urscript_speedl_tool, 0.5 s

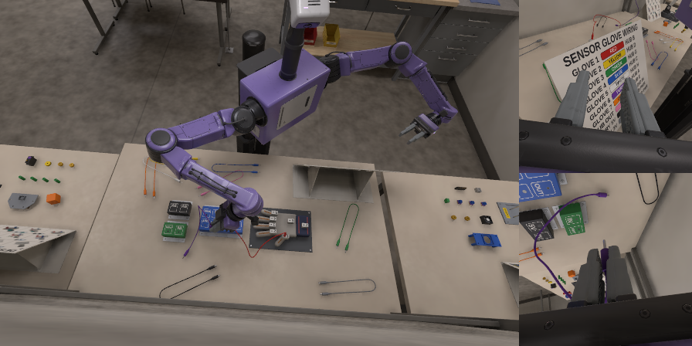R -113 896 248, -60 78 -18, 12 -14 -98, 10. L 697 838 645, -83 24 -49, -51 0 86, 38. Base. Camera 1960, 5 88 47, 100 -6 0

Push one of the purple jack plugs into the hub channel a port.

speedl(in_tool([0.215, -0.096, 0.034, 0.05, 0.03, -0.38]), a=5) # right
rq_move(254) # right
speedl(in_tool([0.000, 0.000, 0.000, 0.00, 0.00, 0.00]), a=5) # left
rq_move(153) # left
set_base([0.000, 0.000, 0.000])
